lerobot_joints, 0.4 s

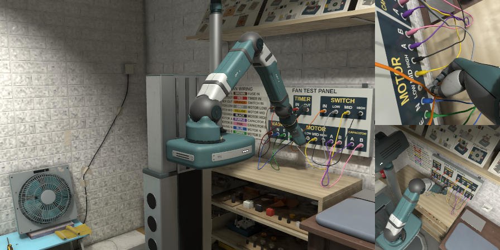R joints -89 38 107 -4 145, 64 647 159, -33 89 -31, 46 -13 -88, 0, tips 16 35 124, 17 56 125, 7 45 63. Torso joints 660. Base. Camera 922 -828 457, -75 65 -14, 65 76 -1
{"j1.pos": -89.0, "j2.pos": 37.9, "j3.pos": 107.3, "j4.pos": -4.4, "j5.pos": 144.7, "grip.pos": 0, "thumb_x.pos": 16.0, "thumb_y.pos": 35.4, "thumb_z.pos": 124.5, "index_x.pos": 16.7, "index_y.pos": 55.9, "index_z.pos": 125.4, "middle_x.pos": 6.5, "middle_y.pos": 44.6, "middle_z.pos": 63.2, "t1.pos": 660.3, "forward.pos": 0.0, "left.pos": 0.0, "turn_left.pos": 0.0}

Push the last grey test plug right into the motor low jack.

{"j1.pos": -89.1, "j2.pos": 38.2, "j3.pos": 106.9, "j4.pos": -4.4, "j5.pos": 144.8, "grip.pos": 0, "thumb_x.pos": 16.0, "thumb_y.pos": 42.4, "thumb_z.pos": 122.5, "index_x.pos": 17.7, "index_y.pos": 48.9, "index_z.pos": 123.4, "middle_x.pos": 6.5, "middle_y.pos": 44.6, "middle_z.pos": 63.0, "t1.pos": 660.2, "forward.pos": 0.1, "left.pos": 0.0, "turn_left.pos": 0.0}
